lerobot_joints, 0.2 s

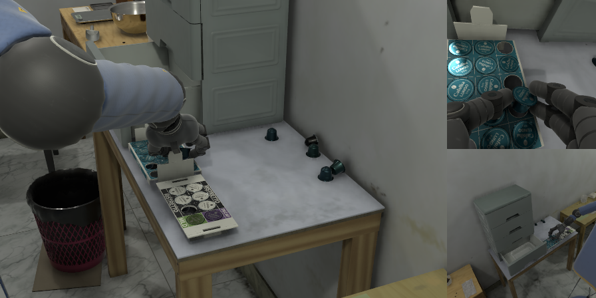R joints 51 62 -87 116 -21 -14 134, 655 -169 44, 38 60 -71, 92 -33 21, 20, tips 0 -22 176, 15 19 177, -15 22 178. Torso joints 788. Base. Camera 224 -1342 695, 37 81 -46, 91 -42 0
{"j1.pos": 50.8, "j2.pos": 62.2, "j3.pos": -87.2, "j4.pos": 115.9, "j5.pos": -21.3, "j6.pos": -13.8, "j7.pos": 134.0, "grip.pos": 13, "thumb_x.pos": 0.0, "thumb_y.pos": -22.2, "thumb_z.pos": 176.1, "index_x.pos": 15.2, "index_y.pos": 19.0, "index_z.pos": 177.1, "middle_x.pos": -15.2, "middle_y.pos": 21.9, "middle_z.pos": 178.1, "t1.pos": 788.0, "forward.pos": 0.0, "left.pos": 0.0, "turn_left.pos": 0.0}

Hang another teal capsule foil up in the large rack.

{"j1.pos": 50.8, "j2.pos": 62.2, "j3.pos": -87.2, "j4.pos": 115.9, "j5.pos": -21.3, "j6.pos": -13.8, "j7.pos": 134.0, "grip.pos": 17, "thumb_x.pos": 0.0, "thumb_y.pos": -25.7, "thumb_z.pos": 176.1, "index_x.pos": 15.2, "index_y.pos": 22.5, "index_z.pos": 177.1, "middle_x.pos": -15.2, "middle_y.pos": 24.9, "middle_z.pos": 178.0, "t1.pos": 788.1, "forward.pos": 0.0, "left.pos": 0.0, "turn_left.pos": 0.0}
